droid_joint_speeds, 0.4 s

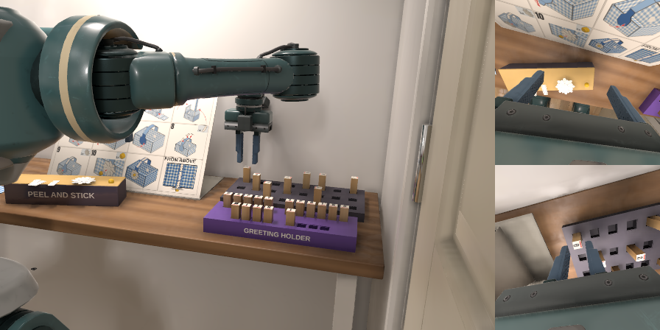R joints 93 54 -96 86 92 -86 33, 513 -327 82, 0 0 -100, -2 -100 0, 28. L joints 99 12 -88 105 -80 91 -87, 356 -26 148, -1 0 -100, 0 -100 0, 110. Torso joints 343. Base. Camera -530 -570 353, 94 22 -26, 23 -97 3

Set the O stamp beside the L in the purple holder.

[-0.12, -0.01, -0.02, -0.02, -0.06, 0.12, 0.00, 0.75, 0.00, 0.00, 0.00, 0.00, 0.00, 0.00, 0.00, 0.00, 0.000, 0.000, 0.000, 0.000]
